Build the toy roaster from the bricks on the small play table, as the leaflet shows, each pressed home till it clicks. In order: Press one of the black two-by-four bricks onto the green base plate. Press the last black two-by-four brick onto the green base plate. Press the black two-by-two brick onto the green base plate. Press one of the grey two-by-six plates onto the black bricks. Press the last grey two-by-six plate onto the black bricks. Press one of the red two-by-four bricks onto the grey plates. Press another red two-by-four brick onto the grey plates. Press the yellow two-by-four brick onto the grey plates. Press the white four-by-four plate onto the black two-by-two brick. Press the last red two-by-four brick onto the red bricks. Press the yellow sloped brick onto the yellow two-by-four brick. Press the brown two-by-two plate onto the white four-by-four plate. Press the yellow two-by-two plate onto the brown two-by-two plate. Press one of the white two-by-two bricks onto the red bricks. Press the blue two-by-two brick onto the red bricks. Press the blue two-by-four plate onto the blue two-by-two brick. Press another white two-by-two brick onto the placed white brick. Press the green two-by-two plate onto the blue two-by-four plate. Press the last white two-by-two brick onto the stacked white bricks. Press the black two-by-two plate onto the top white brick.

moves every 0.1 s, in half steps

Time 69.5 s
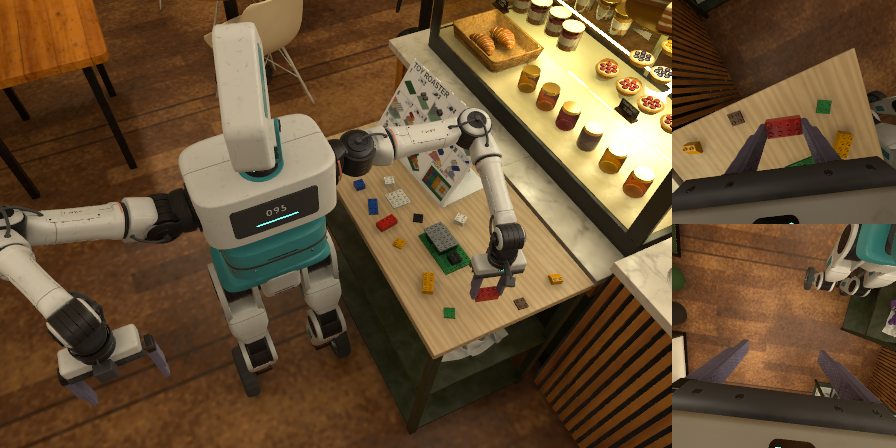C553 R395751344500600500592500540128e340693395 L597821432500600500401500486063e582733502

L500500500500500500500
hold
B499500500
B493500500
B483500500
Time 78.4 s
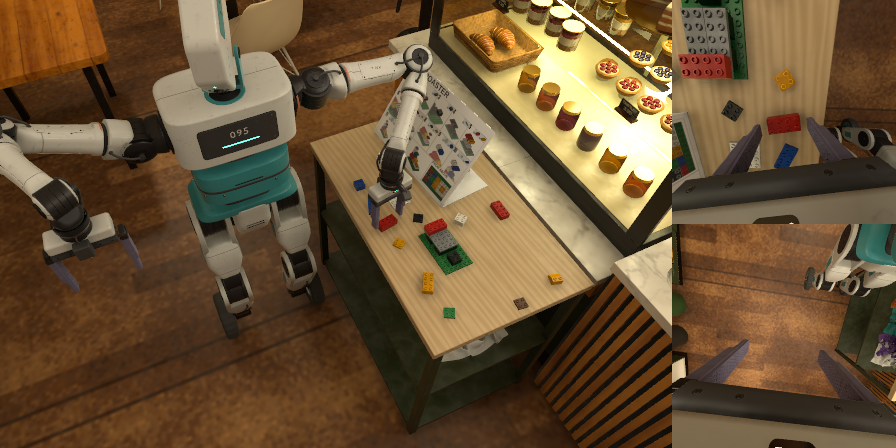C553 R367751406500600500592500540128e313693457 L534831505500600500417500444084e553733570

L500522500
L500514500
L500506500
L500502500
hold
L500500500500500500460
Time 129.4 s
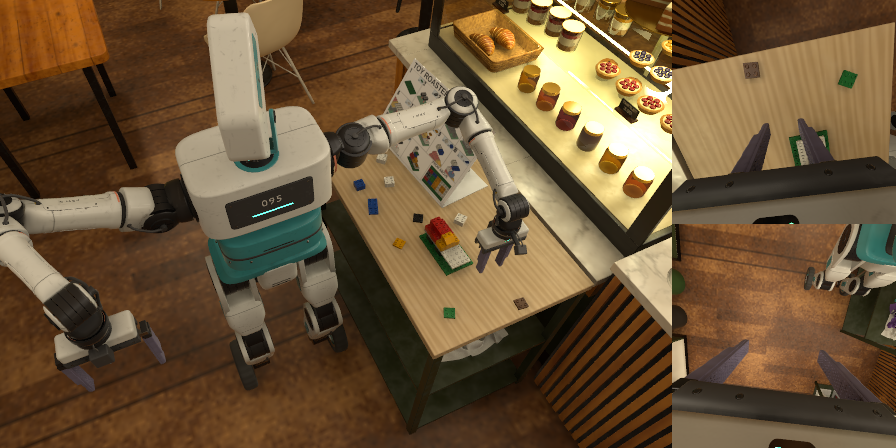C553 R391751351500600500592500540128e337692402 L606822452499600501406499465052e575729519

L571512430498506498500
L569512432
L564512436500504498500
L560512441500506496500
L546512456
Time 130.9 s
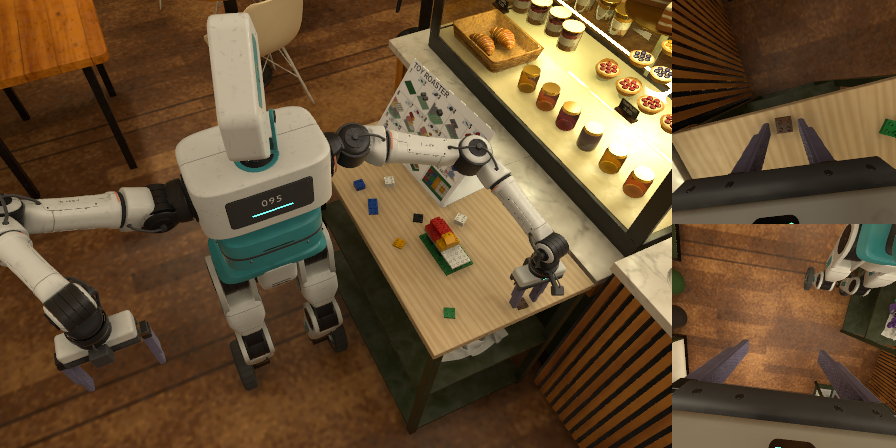C553 R391751351500600500592500540128e337692402 L626835433500600500405500470052e582742488

L500516500e498498498
hold
hold
hold
L500500500500502500460
L500500500500502500460
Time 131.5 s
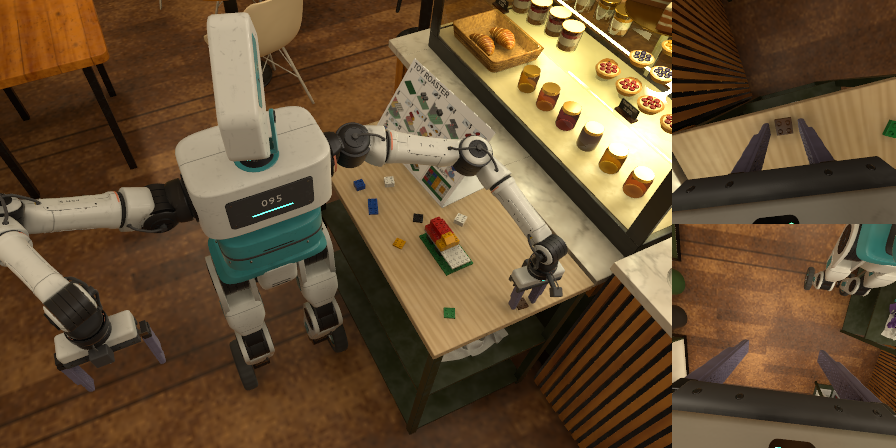C553 R391751351500600500592500540128e337692402 L626836433500600500405500470052e582742487

L500500500500500500460
hold
hold
L500500500500500500469
hold
hold
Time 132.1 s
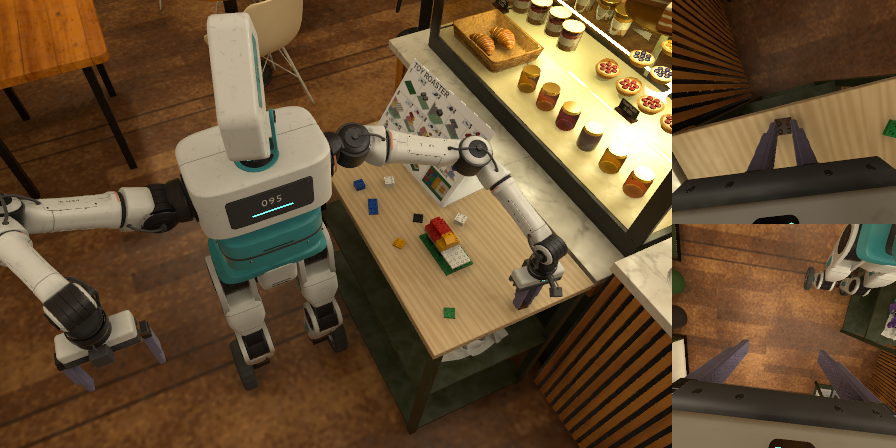C553 R391751351500600500592500540128e337692402 L626836433500600500405500470025e582742487

L500486500
L500462500
L480448498500496500500
L446448493500490500500
L422452493502488500500
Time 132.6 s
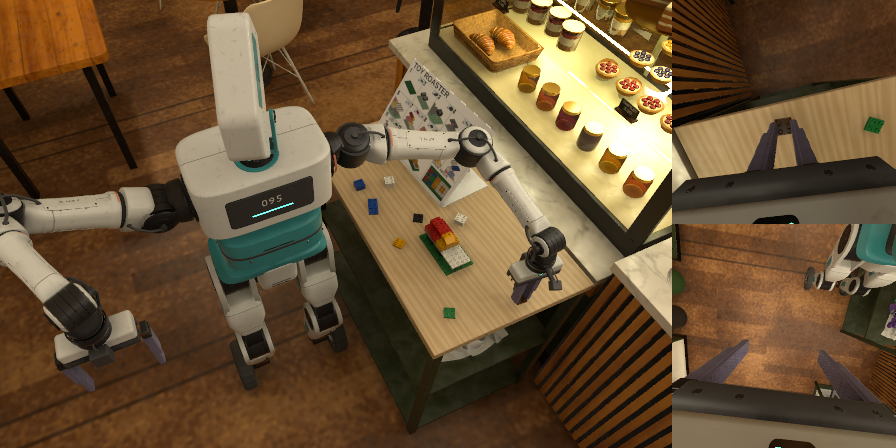C553 R391751351500600500592500540128e337692402 L621826432501600500406501467025e582738494

L412456492502488502500
L419462490500488502500
L432470492500490502500
L454480496500494502500
L482492498500496502500
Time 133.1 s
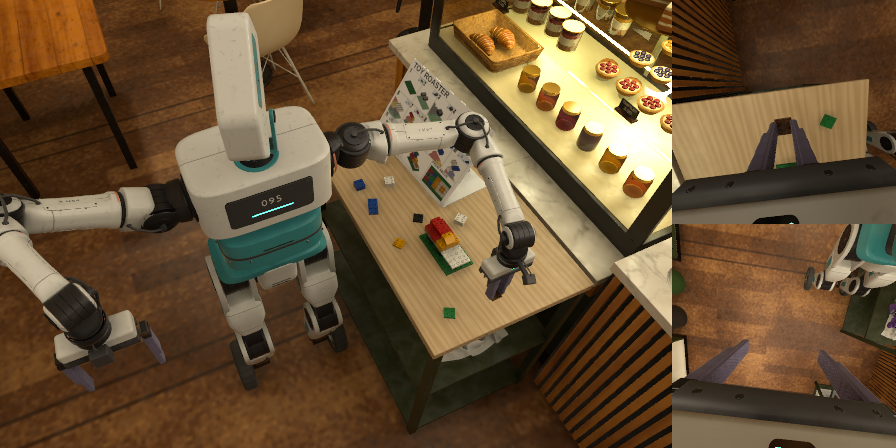C553 R391751351500600500592500540128e337692402 L602817430501600500409501458025e581735501

hold
hold
hold
L498500500 B497500500
B486500500
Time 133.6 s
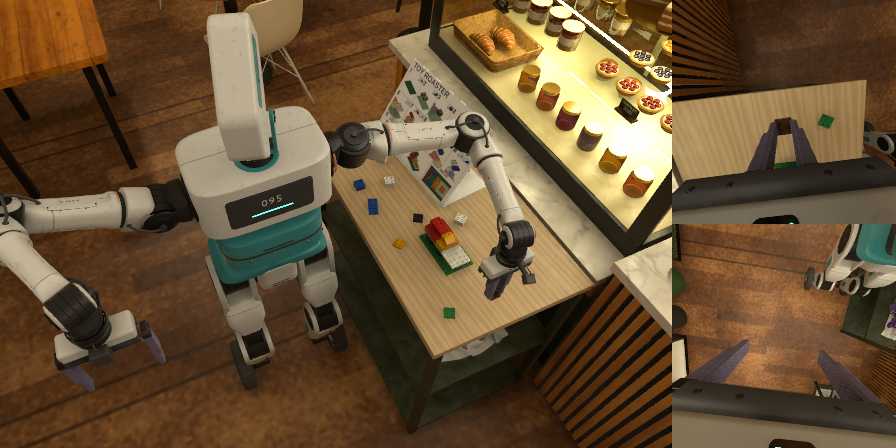C553 R391751351500600500592500540128e337692402 L601817430500600500410500457025e581735501

B471500499
B458500499
B449500499
B444500499
B445500499
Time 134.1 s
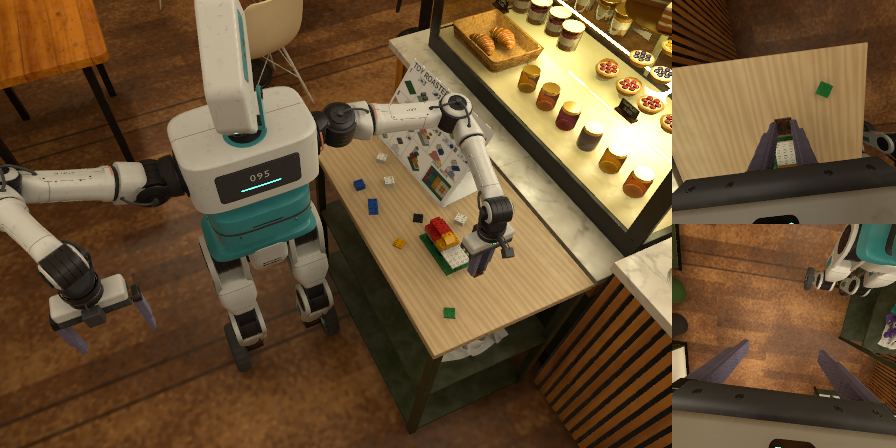C553 R381751373500600500592500539128e327692424 L591816451501600500410500457025e572735522

B450500499
B458500499
B470500499
B486500500
hold
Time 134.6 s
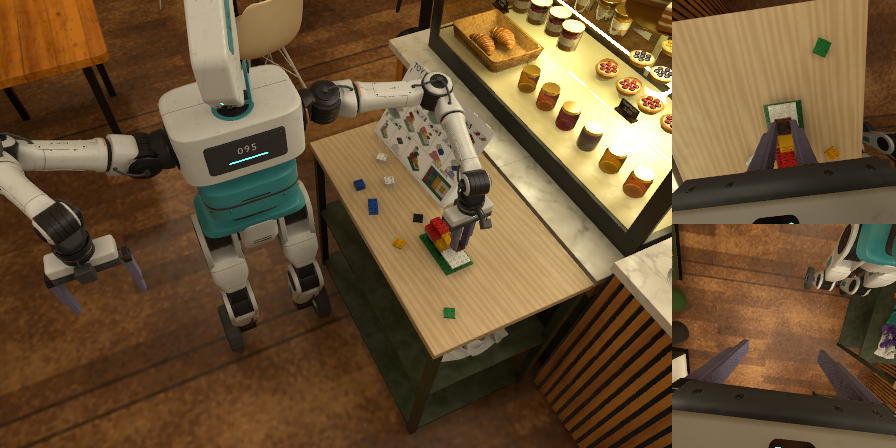C553 R373751392500600499592500539128e319692443 L583816470501600499409500458025e564735541

hold
hold
hold
hold
hold
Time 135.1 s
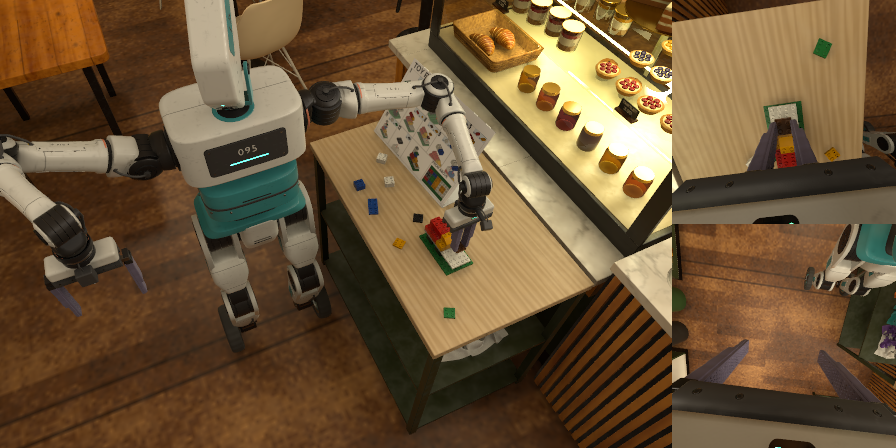C553 R373751391500600500592500539128e319692443 L583816469501600500409500458025e564735540

L500502500
L500516500
L500530500
L502538500
L502536502
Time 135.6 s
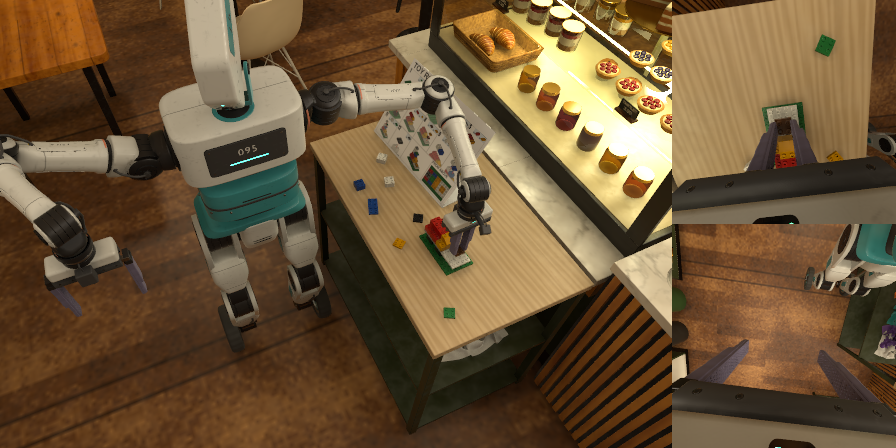C553 R373751391500600500592500539128e319692443 L583822469500600500409500458025e564736539

L500528502
L500518498500500500500
hold
L500502500
hold
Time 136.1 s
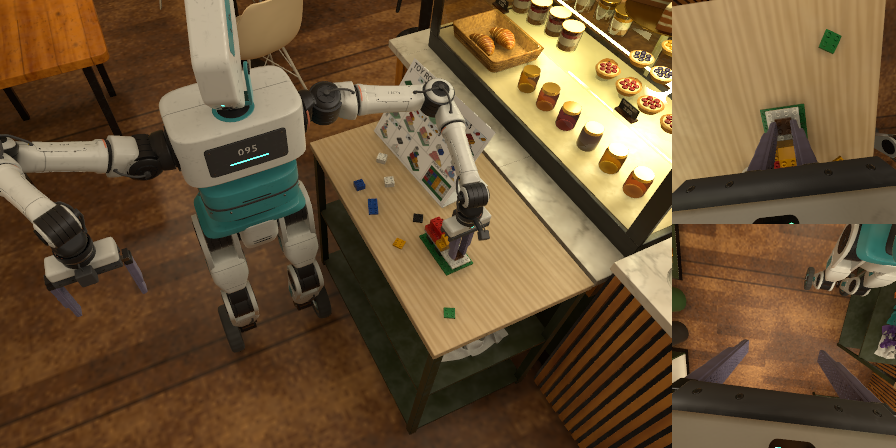C553 R373751391500600500592500539128e319692443 L584826469500600500409500458025e564737538

hold
hold
L498502500
L498506500
L500508500
L500512500
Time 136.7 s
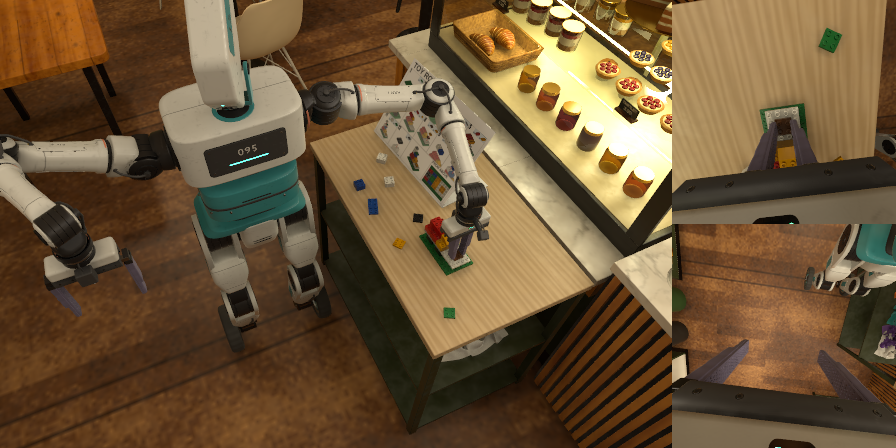C553 R373751391500600500592500539128e319692443 L583827469500600500409500458025e564737538

L500518500
L500520500
L500518502500498502500
L500520502
hold
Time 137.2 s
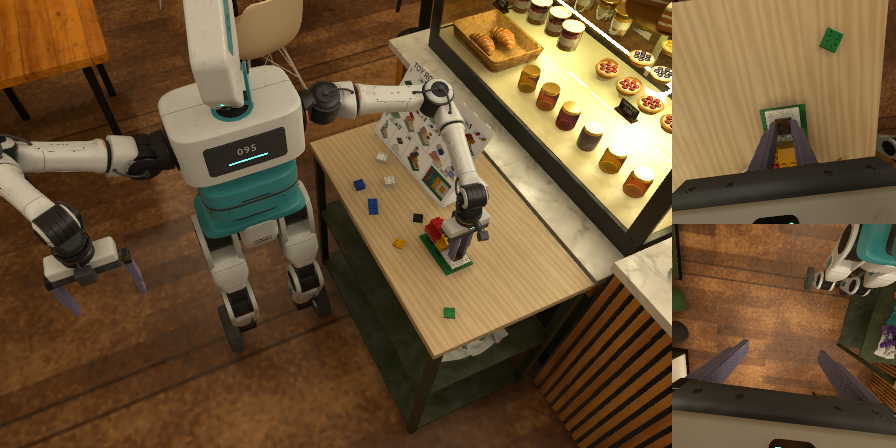C553 R373751391500600500592500539128e319692443 L583828469500600500410500457025e564737538

hold
L500510502
L500500502500500500513
hold
L500498500
hold
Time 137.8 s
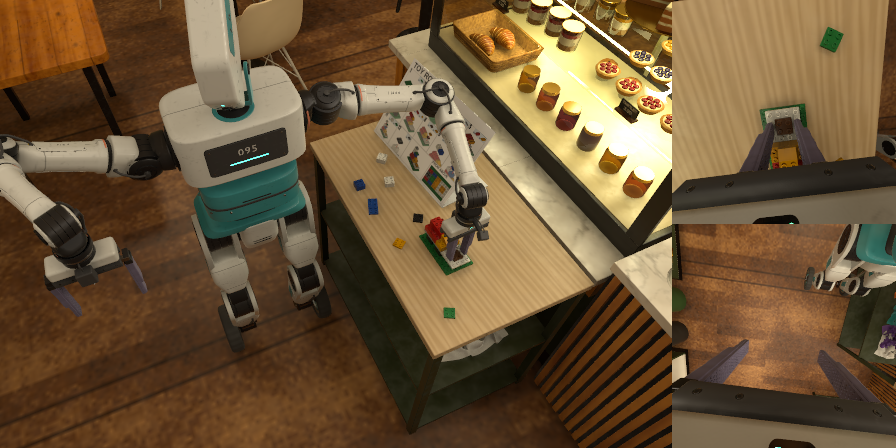C553 R373751391500600500592500539128e319692443 L583828469500600500410500457038e564737538

hold
L500494500
L494484497500504500514
L467478485500520500500
L438476474500538500500
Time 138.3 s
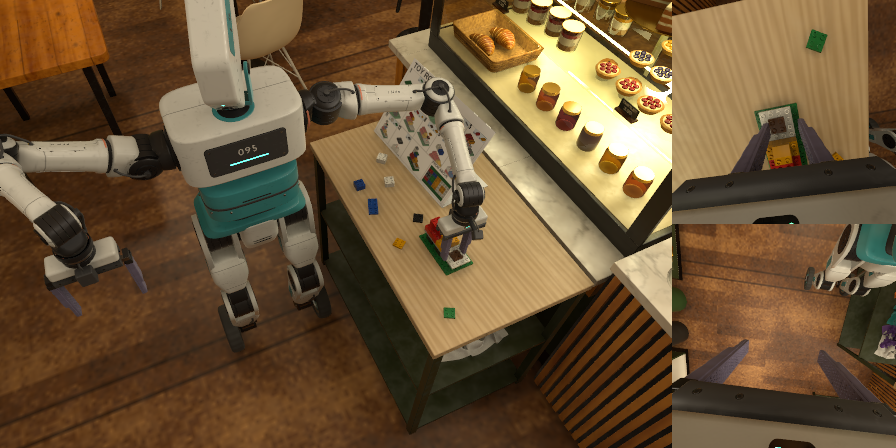C553 R373751391500600500592500539128e319692443 L580825468500600499407500463052e564737538

L422484479502548500500
L416496493502548500500
L416504515500546502500
L422506537500546502500
L429506552500548502500
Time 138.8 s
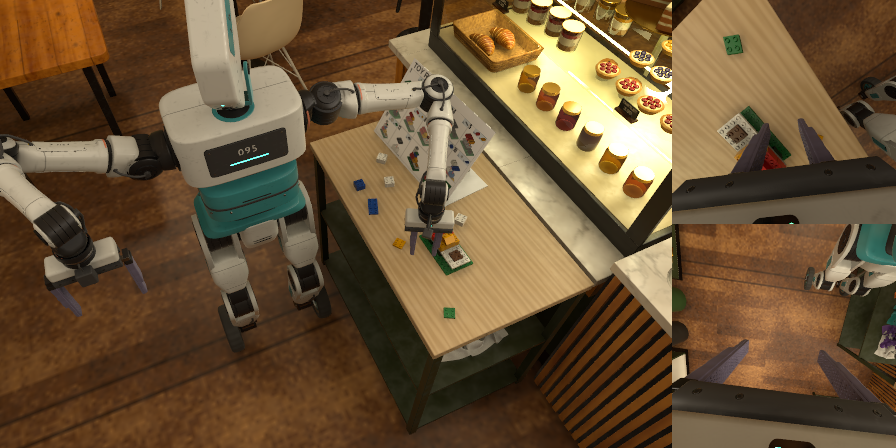C553 R373751391500600500592500539128e319692443 L556824470500600500401501513052e564736541

L438506563500548502500
L448508564500544502500
L455508560502538500500
L466510547502530500500
L479510532500522502500
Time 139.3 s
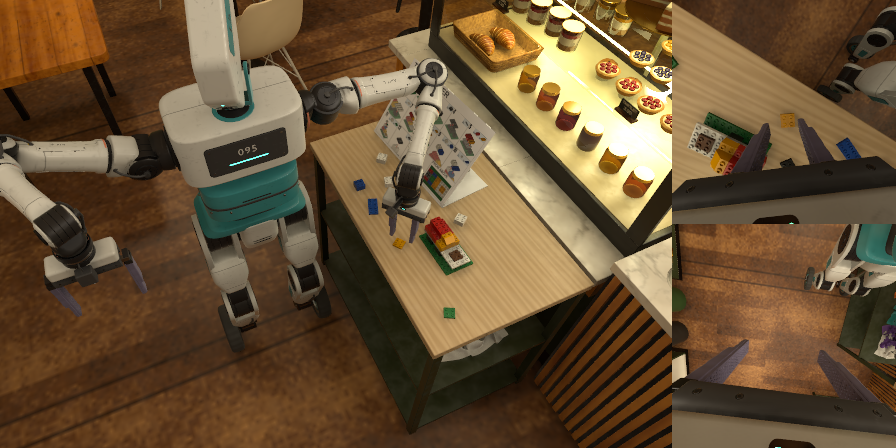C553 R373751391500600500592500539128e319692443 L543826485500600500412500548052e561732553

L489506515500512502500
hold
hold
hold
L502522498
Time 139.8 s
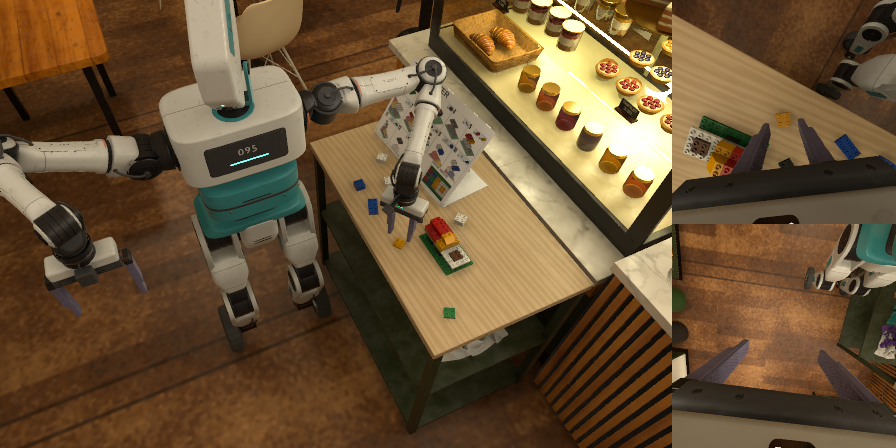C553 R373751391500600500592500539128e319692443 L543827486500600500414500551052e560731554

L502542498
L502544500
L500538500
L500526500
L500516502500500500460
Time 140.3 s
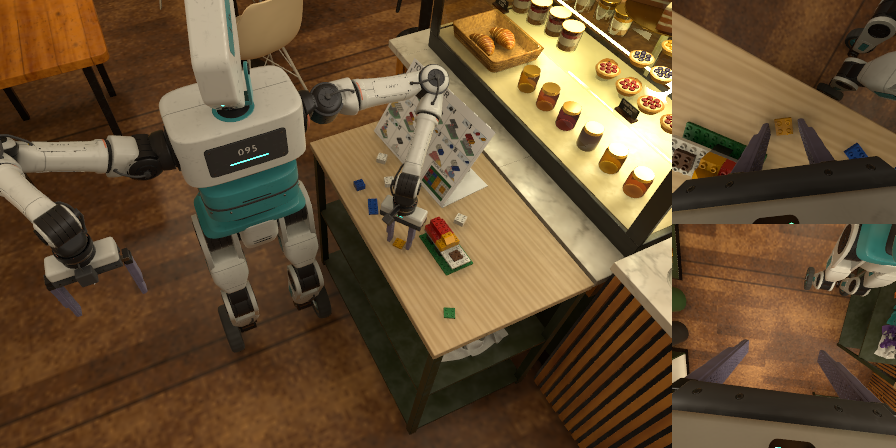C553 R373751391500600500592500539128e319692443 L543837486500600500414500551052e561734550

L500506500500502500460
L500502500500500500460
hold
L500500500500500500460
L500500500500500500469
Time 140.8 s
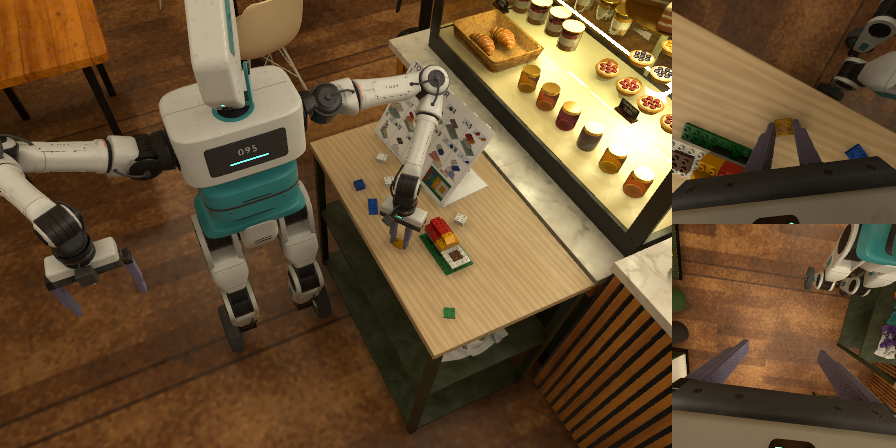C553 R373751391500600500592500539128e319692443 L543838486500600500414500551031e561735550

L500496500
L500474500
L504450498500498500500
L519436488500480500500
L538432477502460500500
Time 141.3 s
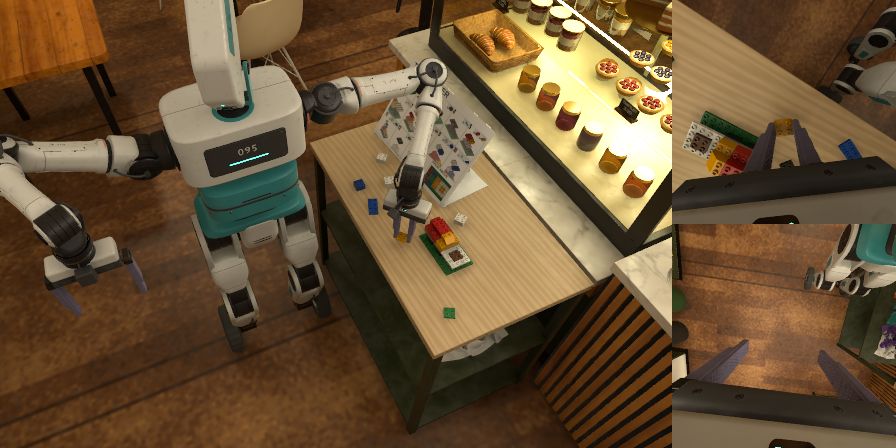C553 R373751391500600500592500539128e319692443 L546826485500600500409500541031e560732553

L553438468502454500500
L561448465500452500500
L568460462500452500500
L574468462500452500500
L578480463500454498500
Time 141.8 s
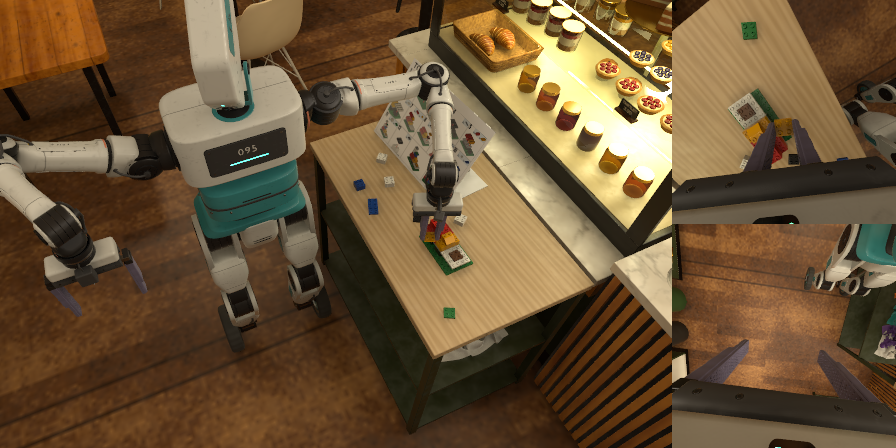C553 R373751391500600500592500539128e319692443 L565814475499600500400499495031e562732549

L579492465500454498500
L579504473500456498500e511506467
L572514482500460498500
L551520488498468498500
L528524496500478498500
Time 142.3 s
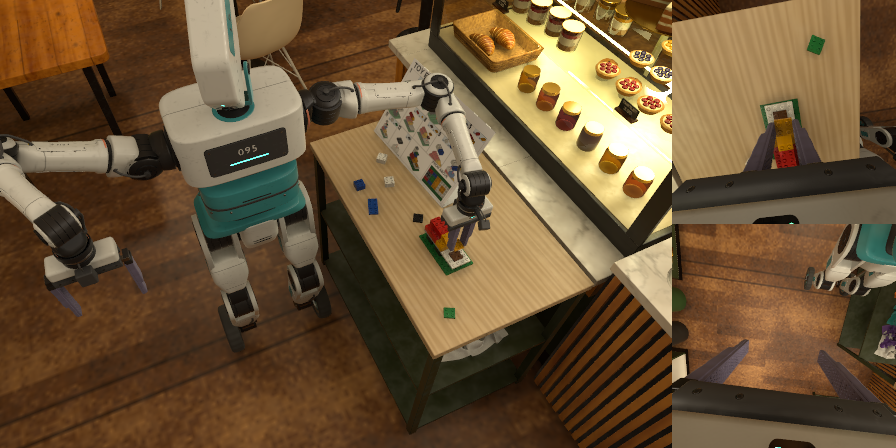C553 R373751391500600500592500539128e319692443 L582816469499600500409499460031e564735541

L514516499
L504506500500498498500
hold
hold
hold
hold
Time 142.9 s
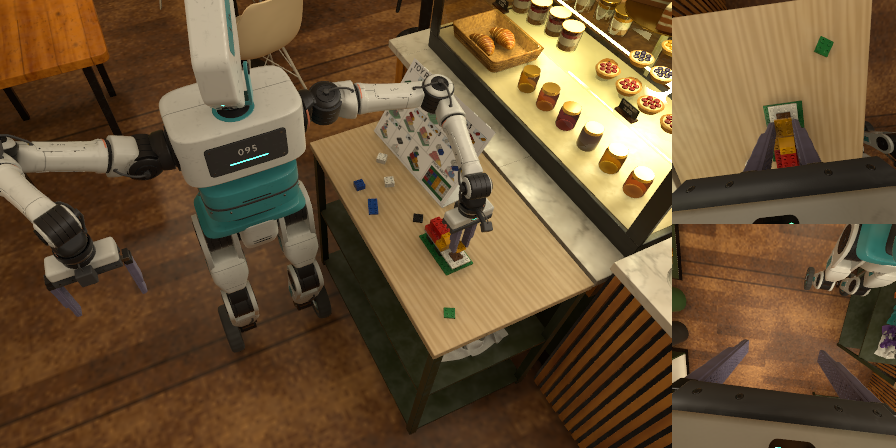C553 R373751391500600500592500539128e319692443 L583818469500600500410500457031e564735540

L500514500
L500528500498502500500
L500532500
L500528500
L500522500
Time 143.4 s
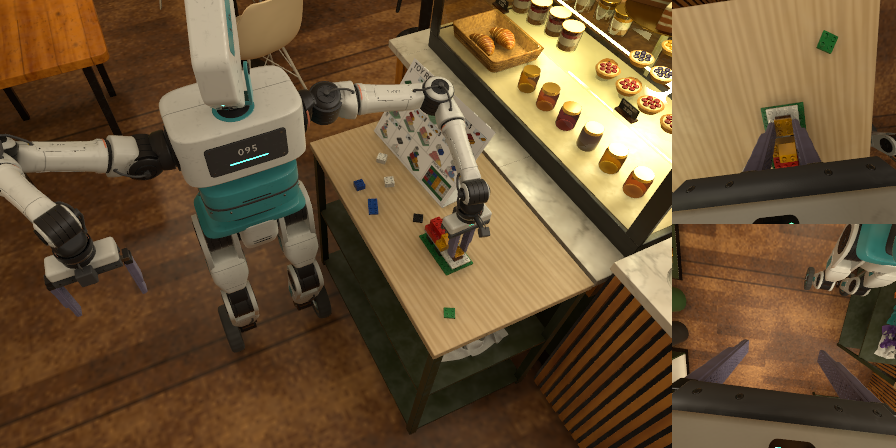C553 R373751391500600500592500539128e319692443 L583825469500600500409500458031e564737539

L500516498
L500510498
L500504500
L500504500
L500508500
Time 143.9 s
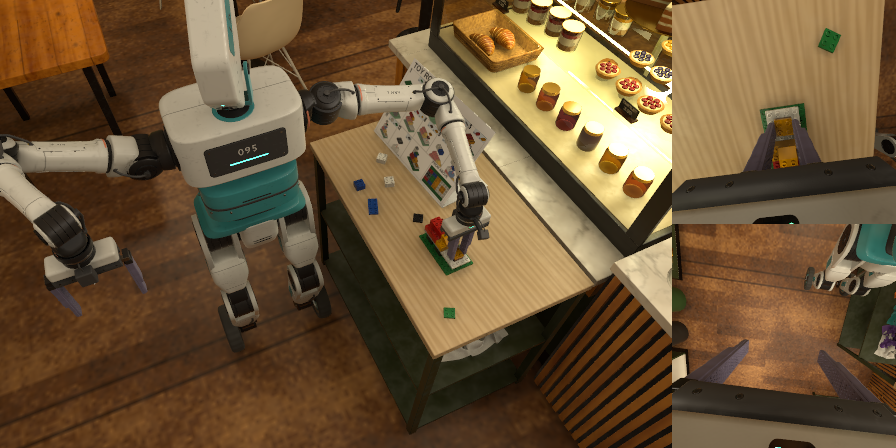C553 R373751391500600500592500539128e319692443 L583827469500600500409500458031e564737538

L500512500
L500516500
L500522500
L500526500
hold
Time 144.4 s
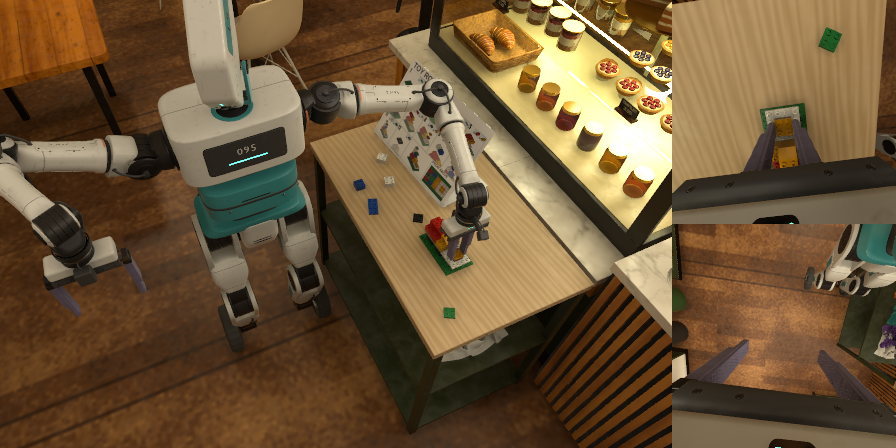C553 R373751391500600500592500539128e319692443 L583828469500600500409500458032e564738538

L500524500
hold
hold
L500508500
L500500500502500502513
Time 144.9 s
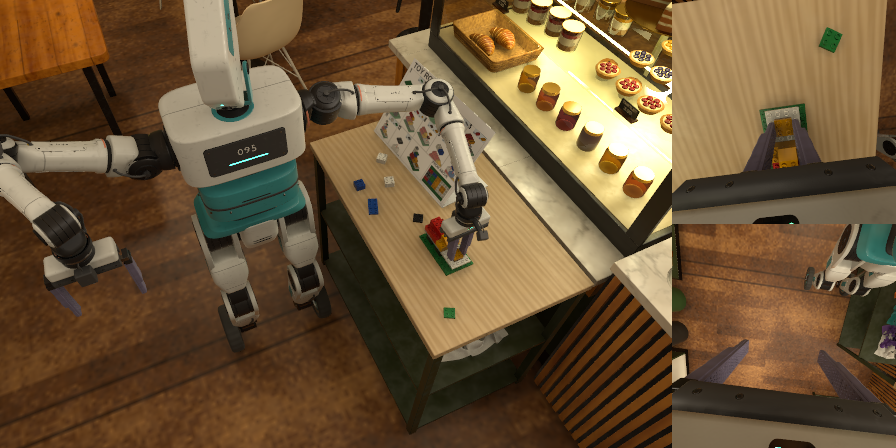C553 R373751391500600500592500539128e319692443 L583828469500600499409500458031e564738538

hold
hold
hold
hold
L500498500
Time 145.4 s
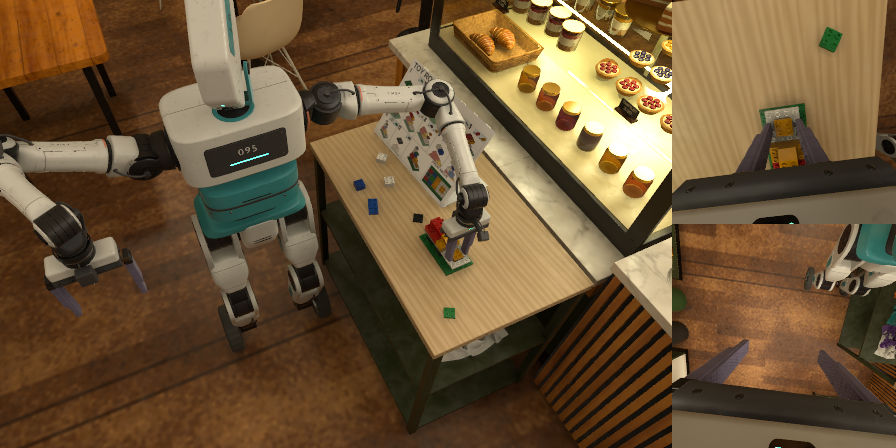C553 R373751391500600500592500539128e319692443 L583828469500600500409499458044e564738538

L500496500
L500486500
L498472504500502500508
L484450517500510500500
L469436529500516500500
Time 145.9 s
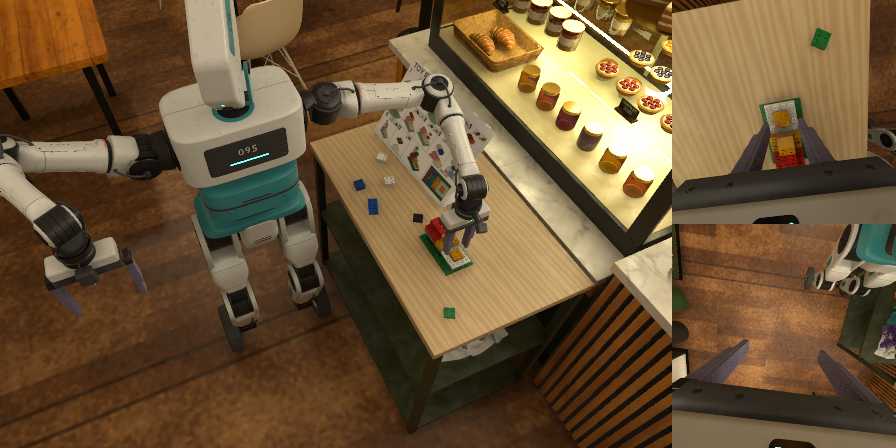C553 R373751391500600500592500539128e319692443 L581819471500600500407500462052e564736541

L463448537500516500500
L463472535500514500500
L478490522
L493498507502502502500
hold
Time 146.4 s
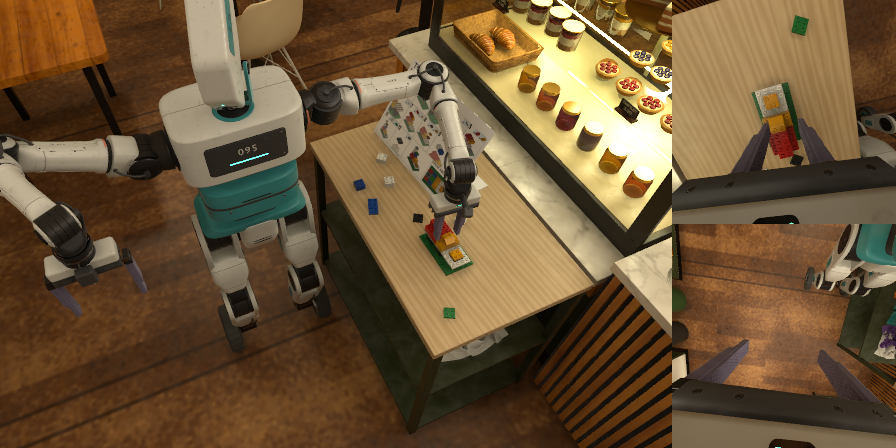C553 R373751391500600500592500539128e319692443 L575814477500600500405500470052e562732550

hold
hold
B493500500
B481500500
B467500500
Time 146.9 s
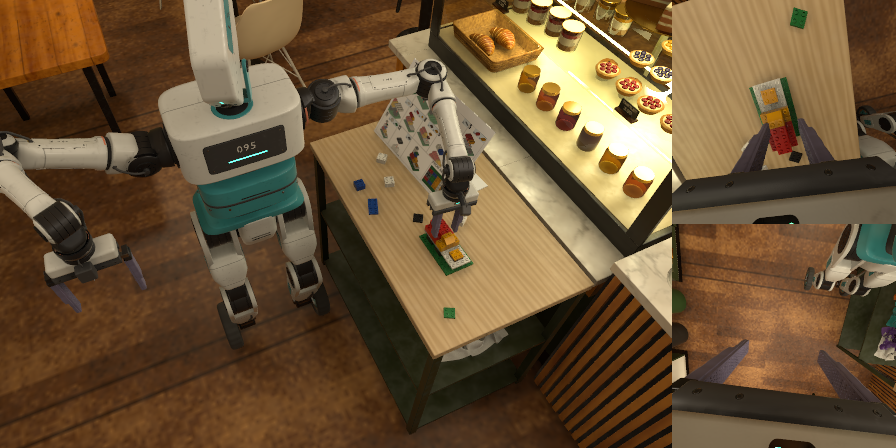C553 R371751396500600500592500539128e318692446 L573814482499600500405500470052e560732553

B455500500
B446500500
B442500500
B440500500
B442500500
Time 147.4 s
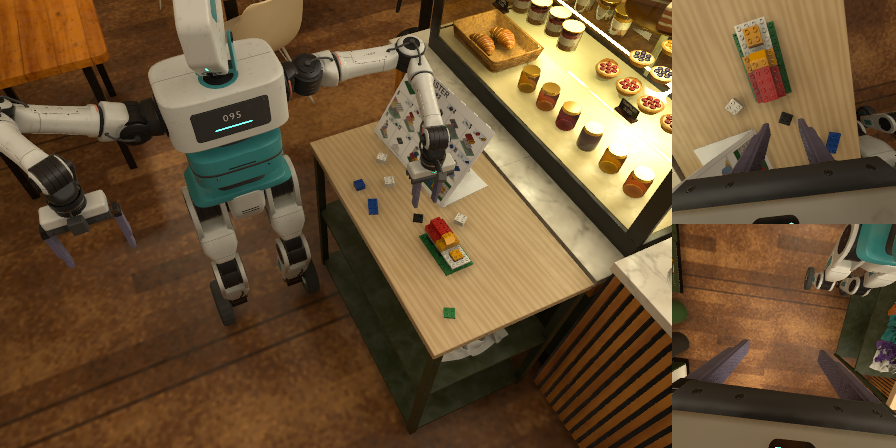C553 R360751422500600500592500539128e306692473 L562814508500600500405500470052e549732580

B447500500
B456500500
L500502498 B466500500
B479500500
B492500500
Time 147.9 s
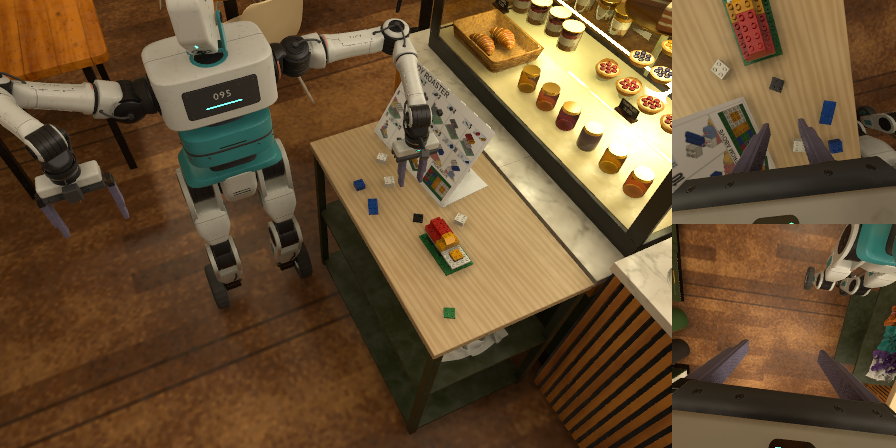C553 R351751443500600500592500539128e297692494 L553813529500600499405500470052e540732601

hold
hold
hold
hold
hold
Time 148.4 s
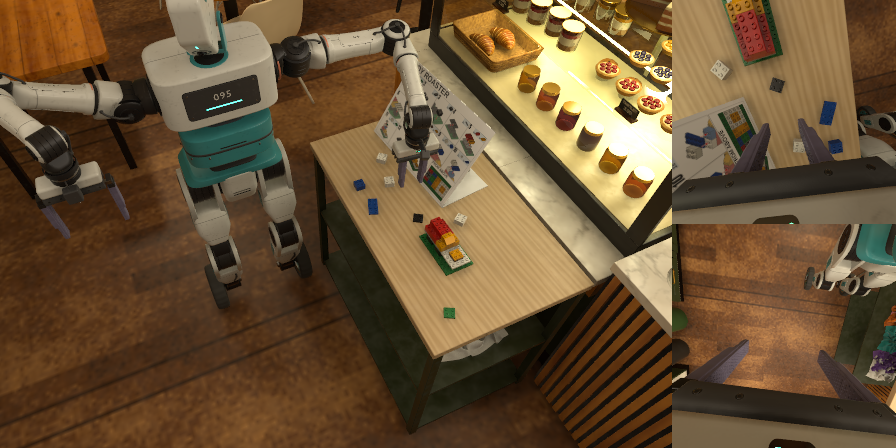C553 R351751442500600500592500539128e297692494 L553814529500600500405500470052e540732601

hold
L489512515500506500500
L477524532500510500500
L468532549500514500500
L461534557500518500500
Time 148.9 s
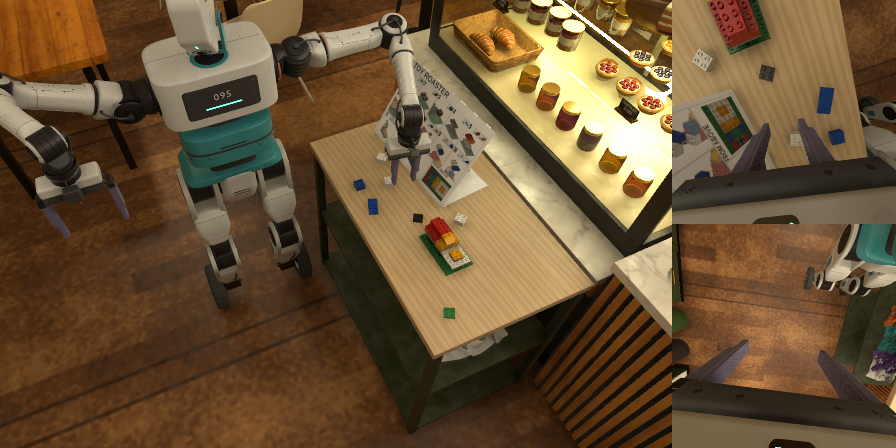C553 R351751442500600500592500539128e297692494 L547819537500600500402500479052e538730606

L461532559500518500500
L463528555500518500500
L472524540500514502500
L484520523500508502500
L493514511500504500500
